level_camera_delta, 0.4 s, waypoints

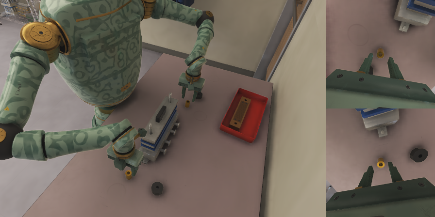R -96 695 363, 0 100 0, 92 0 -40, 42. L 159 691 756, 0 100 1, -92 -1 40, 43. Base. Camera 752, 3 72 70, 100 -5 0

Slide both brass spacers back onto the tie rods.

R501538499500499500500 L499541499500500500500 B500500500
